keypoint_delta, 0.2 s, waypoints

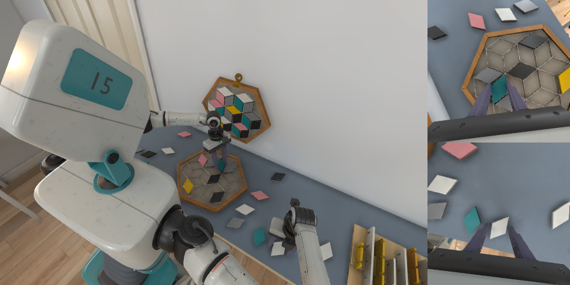R 252 811 234, 0 100 0, 91 0 -41, 58. L 40 791 607, 15 97 -19, -79 0 -62, 43. Base. Camera 834, 0 72 69, 100 0 0

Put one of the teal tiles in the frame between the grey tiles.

R500505500500500500500500500 L500503500508499506492499495 B500500500
